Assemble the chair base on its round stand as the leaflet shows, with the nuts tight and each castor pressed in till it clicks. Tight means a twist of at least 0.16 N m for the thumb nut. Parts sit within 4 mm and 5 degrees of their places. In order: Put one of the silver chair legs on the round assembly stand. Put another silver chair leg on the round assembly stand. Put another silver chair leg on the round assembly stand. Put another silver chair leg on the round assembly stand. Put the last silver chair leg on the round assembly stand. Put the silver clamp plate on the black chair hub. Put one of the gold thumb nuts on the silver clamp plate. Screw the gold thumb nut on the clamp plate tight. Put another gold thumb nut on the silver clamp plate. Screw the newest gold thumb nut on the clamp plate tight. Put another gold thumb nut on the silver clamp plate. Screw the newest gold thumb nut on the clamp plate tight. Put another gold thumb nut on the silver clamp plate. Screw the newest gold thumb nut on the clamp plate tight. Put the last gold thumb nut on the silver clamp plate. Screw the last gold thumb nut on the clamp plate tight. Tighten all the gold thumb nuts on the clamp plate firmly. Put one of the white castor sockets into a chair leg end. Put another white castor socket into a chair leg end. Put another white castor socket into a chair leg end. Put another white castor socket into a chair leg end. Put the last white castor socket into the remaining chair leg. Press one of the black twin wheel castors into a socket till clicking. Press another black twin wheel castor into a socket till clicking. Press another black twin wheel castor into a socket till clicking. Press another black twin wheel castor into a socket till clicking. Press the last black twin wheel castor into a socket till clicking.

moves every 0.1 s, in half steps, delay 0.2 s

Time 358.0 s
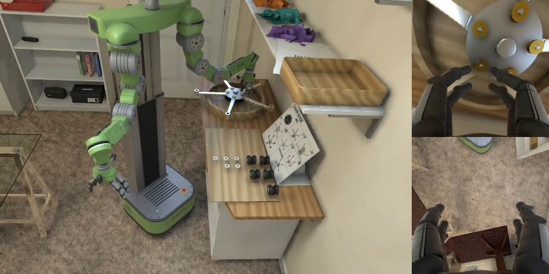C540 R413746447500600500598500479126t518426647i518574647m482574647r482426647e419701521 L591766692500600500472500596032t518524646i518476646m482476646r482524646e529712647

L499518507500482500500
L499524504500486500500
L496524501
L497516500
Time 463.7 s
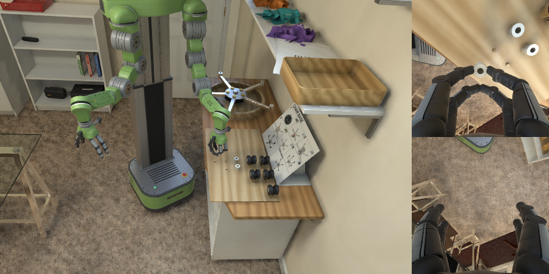C540 R382746506500600500591500458126t518426647i518574647m482574647r482426647e405701577 L537772541500600500572500431018t519517646i518483646m482495641r482505641e510713614

B513488561
B514487568
B515486573
B516485576
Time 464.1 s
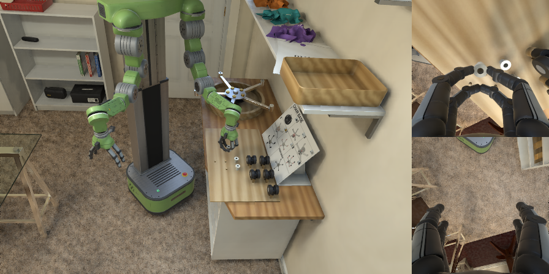C540 R407747490500600500597500475126t518426647i518574647m482574647r482426647e417701564 L553773552500600500583500445018t519517646i518483646m482495641r482505641e514713619

B516485578
B517485579
B517485578
B516485576
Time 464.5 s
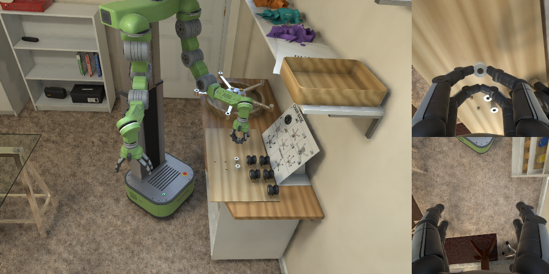C540 R443746476500600500600500499126t518426647i518574647m482574647r482426647e435701551 L571773572500600500594500466018t519517646i518483646m482495641r482505641e517714627

R500498503 B515486572
B514488566
B512489560
B510490552
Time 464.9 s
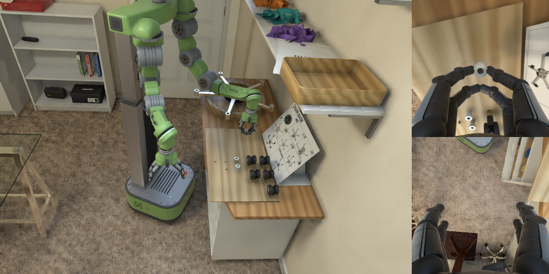C540 R480747471500600500598500521126t518426647i518574647m482574647r482426647e455701543 L583773593500600500599500487018t519517646i518483646m482495641r482505641e518714635

B509491543
B507493534
B505495524
B503497513
